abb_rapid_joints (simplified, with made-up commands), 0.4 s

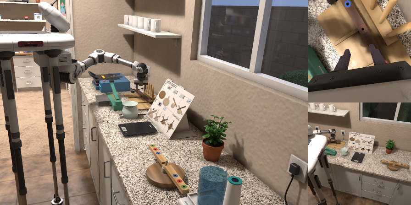R joints -35 106 101 94 97 90 -116, 823 -19 981, 22 36 -91, 85 -52 0, 52. Torso joints 671. Base. Camera -303 -1899 1626, 53 79 -33, 84 -55 4
MoveAbsJ [-35.3,105.8,100.5,93.6,97.2,89.7,-116.1], v10, fine, tool0;
g_MoveTo 52.4;
Set_torso [671.1];
Set_base [0.0,0.0,0.0];

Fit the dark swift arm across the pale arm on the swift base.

MoveAbsJ [-28.5,102.9,103.2,80.7,95.8,93.6,-124.9], v150, fine, tool0;
